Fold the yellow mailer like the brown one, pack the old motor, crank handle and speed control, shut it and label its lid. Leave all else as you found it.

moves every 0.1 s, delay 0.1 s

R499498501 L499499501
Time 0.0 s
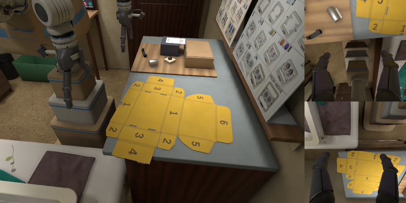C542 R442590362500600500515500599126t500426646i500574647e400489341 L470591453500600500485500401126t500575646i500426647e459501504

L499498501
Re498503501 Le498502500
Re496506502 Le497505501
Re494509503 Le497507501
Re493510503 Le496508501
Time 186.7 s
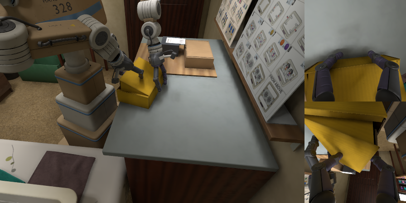C542 R478610412529581551407512534057t500462645i500535646e421542338 L511622411521593469465477409064t500541646i500460647e496526478

R503497500499500499500t500507499i500493499
R504497499499500499500t500503500i500496500
R505499499500500500500t500500501i500498500
R505502499500500501500t500499500i500499500
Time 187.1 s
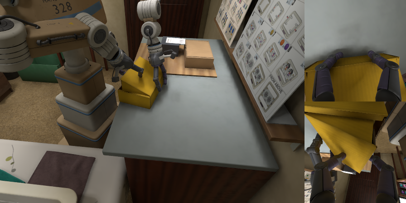C542 R479609411532582548407516534049t500469645i500535646e421541338 L511622411521593469465478409064t500541646i500460647e496525478

R503504500t500497500i500499500
R501506501499501499500i500498500
R498507502499501496500i500498500
R496507503498500495500t500499501 Li500499500
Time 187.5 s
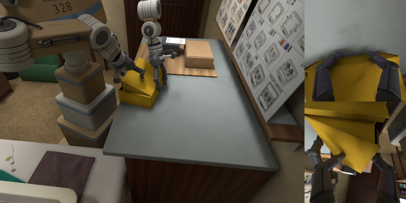C542 R480611411531582548407516533058t500466645i500541646e421542339 L511622411521593469465478409064t500541646i500460647e496525478

L498499501500499500500
Ri500496500
hold
Li500501500
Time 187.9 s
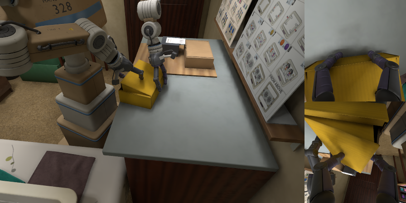C542 R479613411535581547408521533061t500465646i500542646e420544338 L511622411521593469465478409065t500541646i500459647e496525478

R499500502501500501500
R499499501503499507500t500499500
R498497501505498514500t500501500
R497496502507498517500t500501500 Li500502500
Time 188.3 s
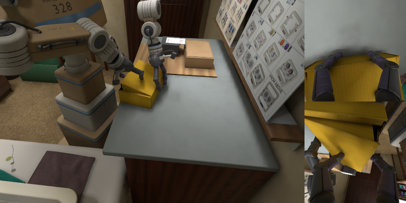C542 R479612411530582549407514533061t500464646i500541646e420543338 L511622411521593469465478409065t500541646i500459647e496525478

R495498503507499517500
R494500503507499516500t500498500i500499500
R494503503505500513500t500503500
R495507503t500498500i500501500
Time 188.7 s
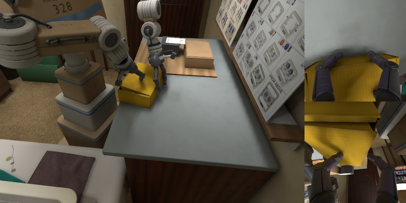C542 R478611412511581558406491532062t500460646i500539646e425541342 L511622411521593469465478409063t500541646i500460647e496525478

R495510503500500502500t500499500 Li500499500
R496507502
R497503501500499500500
hold
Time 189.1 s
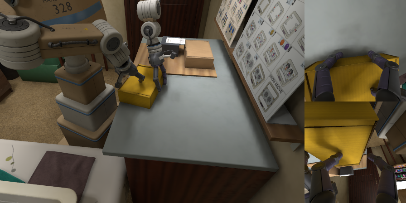C542 R477614412510581558406489532064t500459646i500539646e425543343 L511622411521593469465478409064t500541646i500460647e496525478

hold
R503484498501501502500t500506500i500494500e504487500 L502476500t500494500i500506500
R508467494503504504500t500512500i500488500 L504454502500499501500t500488500i500512500
R512468490509511507500t500512500i500488500 L504449512500494504500t500488500i500512500
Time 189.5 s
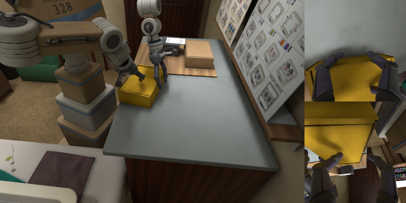C542 R478610411510580559406488532058t500462646i500537646e425541342 L511616411522593469466477409058t500537646i500463647e496523478

R513482487516518510500t500512500i500488500 L503456525499488508500t500488500i500512500
R515492484520522512500t500503499i500496499 L502469539499481513500t500498500i500503500
R515495482520523513500t500511497i500484495 L502479549499475516500t500494499i500509498
R515495482520523512500t500503499i500496499 L502483554499473517500t500499500i500502500
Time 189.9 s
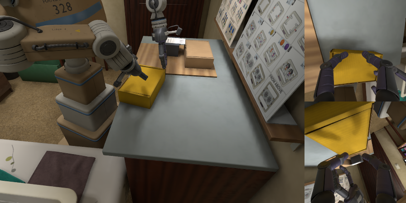C542 R484602405516567573421464550034t500474645i500525646e421541338 L513600423515595471489473404035t500526646i500474647e500511490

R515495482520524512500t500511497i500485495 L501485556499473518500t500494499i500509498e511494553
R515495482520523512500t500499502i500503503 L501486555499473518500t500498501i500501501
R515496482520523511500t500505500i500493499 L501485555499473518500t500496499i500506499
R515496482520524511500t500496502i500507503 L501485556498473518500t500501501i500498501
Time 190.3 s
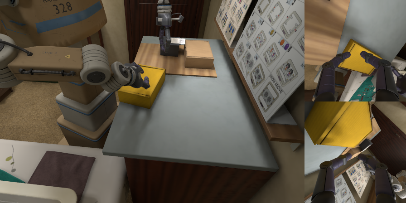C542 R492600397533547582450435558018t500481645i500516644e414550336 L513593446502596472535473410025t500521646i500480646e505508513

R514495483519523512500 L500486555498473518500
R514495483520523512500 L500486556499473518500t500501501
R515495484520523511500i500503501 L501486555499473518500
R514494483520523511500 L501486554499473518500
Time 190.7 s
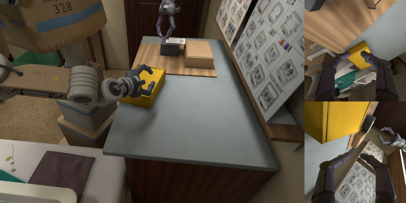C542 R499598389554531578483413547025t500479646i500520646e407560336 L514587470489594467572485433026t500522646i500479646e502510540

R514494483519523512500 L500487551499475517500
R515495483520523512500 L499491533500484511500
R514494485519522511500
R507496489511514506500
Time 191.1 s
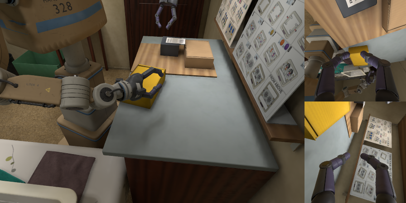C542 R507596381573522564512403520026t500479646i500521646e400569338 L514583486482591461590499457026t500521646i500479646e495514557

R501498495504505502500
R499499500 L499499501
hold
B500500501
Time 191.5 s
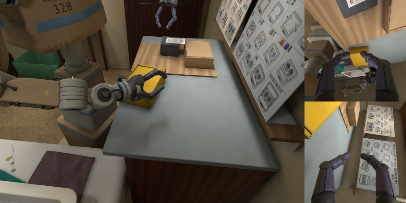C542 R508596379578521559517402512026t500479646i500521646e398572339 L514583486482591462590500456026t500521646i500479646e495513557

B500502507
B500505519
B500509532
B499513544
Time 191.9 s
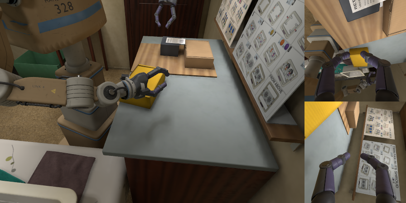C542 R512596384575521563516402513026t500479646i500521646e401572340 L513583492483591462592500460026t500521646i500479646e492513561

B499516556
B499518564
B499520570
B498521575
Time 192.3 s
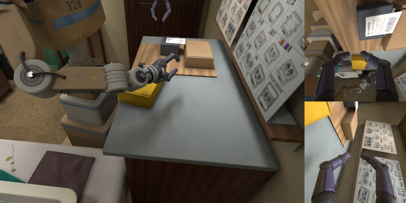C542 R525596412563521575514402516026t500479646i500521646e422572348 L508583518490591459597500477026t500521646i500479646e477513580

B498520574
B498521574
B499519568
B499517562
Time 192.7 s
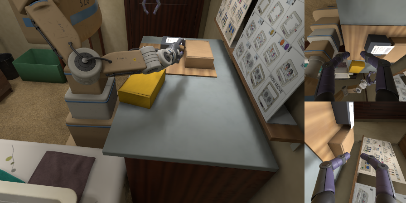C542 R535596450545521587510402518026t500479646i500521646e449572365 L495583550500591458600500499026t500521646i500479646e451513603

B499515553
L499498498500500500500 B499512540
B500508528
B500504515
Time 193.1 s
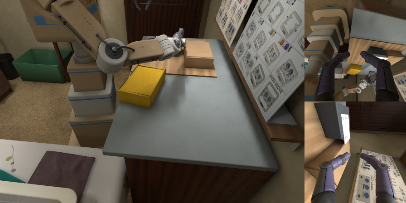C542 R537596476532521592507402520026t500479646i500521646e465572380 L482583569506591458599500513026t500521646i500479646e429513616

hold
hold
hold
L498499500
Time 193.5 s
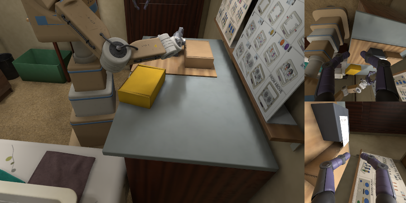C542 R537596478530521593507402520026t500479646i500521646e468572383 L481583570506591458599500515026t500521646i500479646e425513618

hold
hold
R499501500
R501514505500499500500
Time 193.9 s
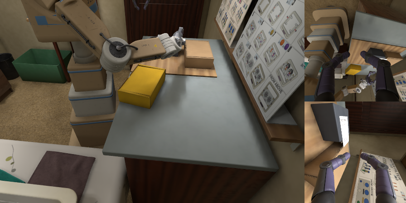C542 R537596478530521593507402520026t500479646i500521646e468572383 L481583570506591458599500515026t500521646i500479646e425514618

R504528511500498500500
R506532515500497500500
R506528517
R505520519500499500500
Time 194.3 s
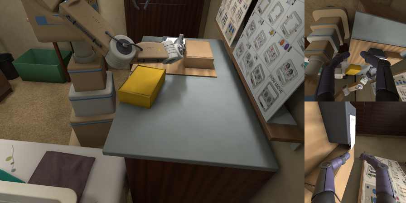C542 R539607484527520594506402520026t500479646i500521646e471573391 L481583570506591458599500515026t500521646i500479646e425514618

R505511520
R505507520
R505504519
R503502512
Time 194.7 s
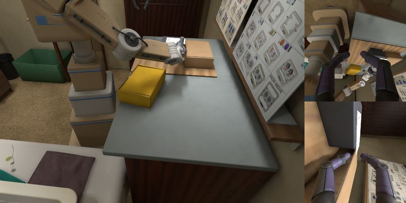C542 R542613493526520594506402519026t500479646i500521646e475572404 L481583570506591458599500515026t500521646i500479646e425513618

hold
hold
hold
hold
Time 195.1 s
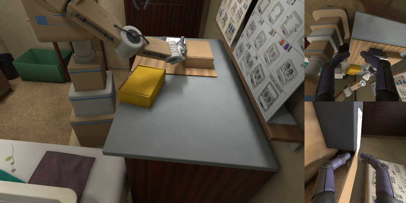C542 R543614495527521594506402520026t500479646i500521646e476572408 L481583570506591458599500515026t500521646i500479646e425513618

hold
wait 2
R501498507t500504500i500495500
R503498515
R504497520t500504500i500495500
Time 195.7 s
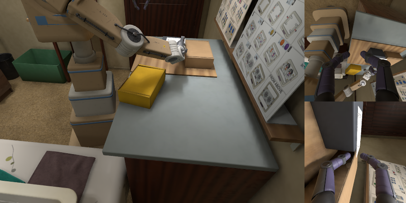C542 R543614497527520594506402520022t500481646i500519647e476571410 L481583570506591458599500515026t500521646i500479646e425514618

R503498518t500504500i500495500
R501498510t500504500i500495500
Rt500504500i500495500
Rt500504500i500495500
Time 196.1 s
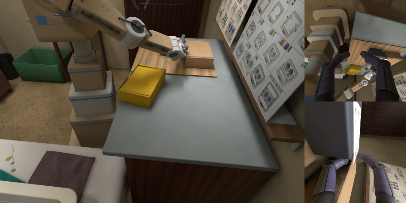C542 R545614504527521594506402520011t500486646i500513647e479568420 L481583570506591458599500515026t500521646i500479646e425513618

R498498498t500504500i500495500
Rt500504500i500495500
Rt500504500i500495500
Rt500504501i500499500
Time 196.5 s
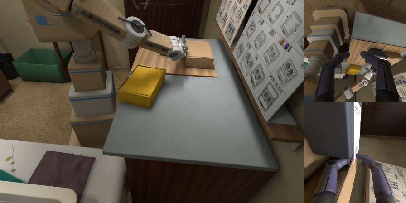C542 R545614503527521594506402520001t500491646i500508647e479568420 L481583570506591458599500515026t500521646i500479646e425513618

Rt500502500i500498499
Rt500504497i500490495
Rt500509494i500481490
Rt500514492i500475486
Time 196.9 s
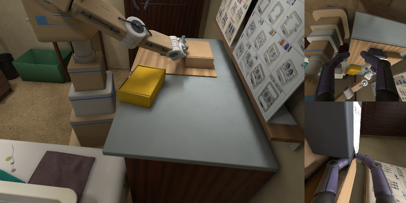C542 R545614504527521594506402520000t500493645i500507646e479568420 L481583570506591458599500515026t500521646i500479646e425513618

R497497498500500499500i500477487
R496490498499500496500
R496483498499500493500i500478488
R495479498499500492500
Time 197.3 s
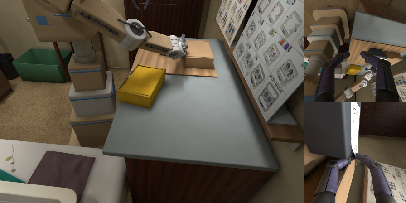C542 R545611504528520594502402521000t500494645i500505646e478569418 L481583570506591458599500515026t500521646i500479646e425513618

R496477498498500491500
R499473497499500492500
R501471498500500494500
R502469499500500495500
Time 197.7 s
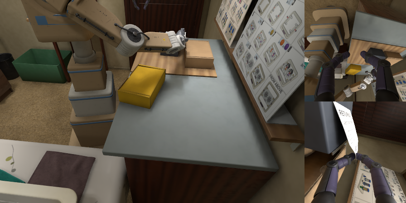C542 R545602503530519593491403523000t500494645i500505646e477571409 L481583570506591458599500515026t500521646i500479646e425513618

R502471498499499496500
R501480498500499497500
hold
hold
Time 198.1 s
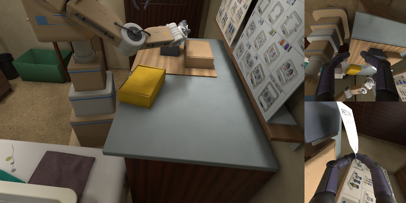C542 R546592503530518594485404523000t500494645i500505646e478568405 L481583570506591458599500515026t500521646i500479646e425513618

hold
B500500498
B499501492
B498502483
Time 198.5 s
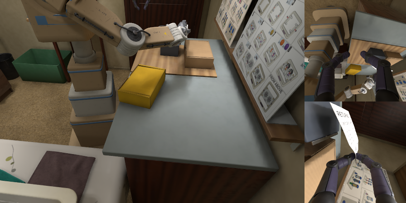C542 R546592503531518593486404523000t500494645i500505646e478568405 L481583570506591458599500514026t500521646i500479646e425514618

B498503474
B497504466
B496505457
B496506449
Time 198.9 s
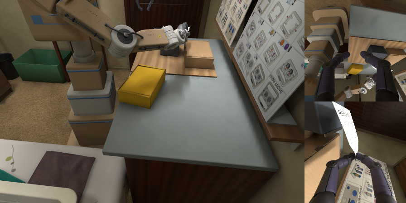C542 R546592491539518590488404524000t500494645i500505646e471568401 L488583564502591458600500505026t500521646i500479646e434513617

B495507443
B495507436
B495508432
B494509426
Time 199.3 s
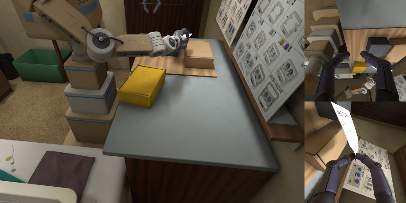C542 R543592468555518582492404526000t500494645i500505646e454568393 L498583550495591458599500487026t500521646i500479646e454513612

B493509423
B493509421
B493509418
B493509417
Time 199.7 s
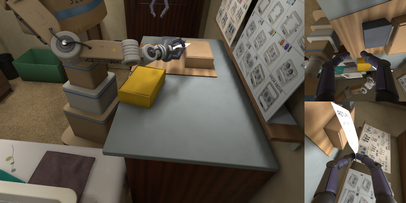C542 R533592439572518567499404527000t500494645i500505646e429568387 L509583529485591460593500464026t500521646i500479646e480513600

B494509420
B494510422
B494509423
B494508427
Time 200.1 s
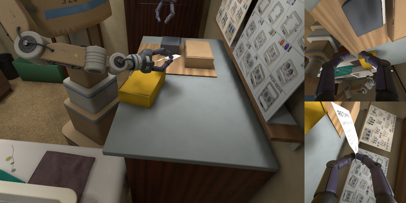C542 R515592412586518547505404527000t500494645i500505646e402568387 L514583505476591465582500443026t500521646i500479646e503513581

B494508431
B495507438
B495506445
B495506451
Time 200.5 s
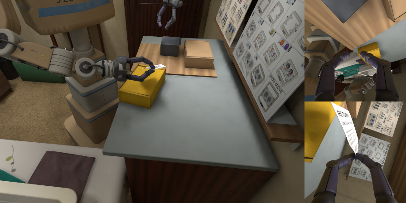C542 R496592394594518529510404525000t500494645i500505646e380568392 L514583485469591471569500428026t500521646i500479646e519513561

B496505459
B498504467
B498503475
B498502484
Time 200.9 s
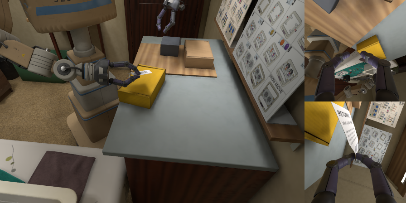C542 R484592385597518518513404524000t500494645i500505646e367568398 L512583474466591475560500420026t500521646i500479646e526513547

B499501493
hold
hold
R499502517500511500500
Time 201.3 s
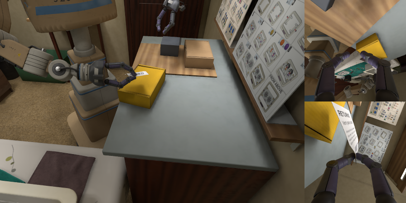C542 R481592384597518516514404523000t500494645i500505646e364568399 L511583472466591475558500419026t500521646i500479646e528513544

R499504533500522500500 L497500497500499500500
R497502538500526499500 L489506483500491500500
R497502538501527499500 L482512467500483500500
R498504536501527499500 L480515458500480500500
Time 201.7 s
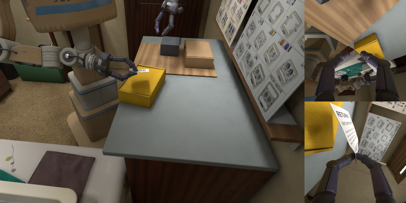C542 R482594396597518487520404519000t500494645i500505646e357582410 L509585467468591473565500424026t500521646i500479646e528514542

R498507535501526499500 L479517455500479499500
R498512527502520500500 L478516456499479499500
R498517518501512500500 L478516457499479500500
R498520509501506500500 L479518456499479500500
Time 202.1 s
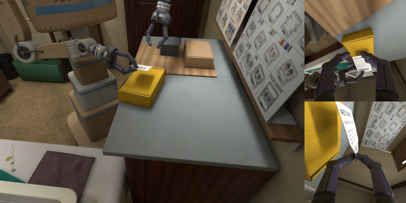C542 R481599408589519457524403509000t500494645i500505646e362594433 L501593448478591465585500448026t500521646i500479646e528517527

R498519502 L480521458499482500500e488510457
R499511501 L482528462499489500500
R499502501500500499500 L487531470499496499500
L493520483
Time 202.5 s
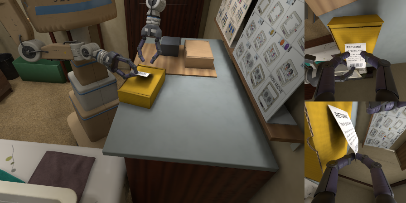C542 R481605409587519455525403507000t500494645i500505646e363595439 L493605431485591461594501466026t500521646i500479646e523522508

L497506495
R499498501
hold
L499498500
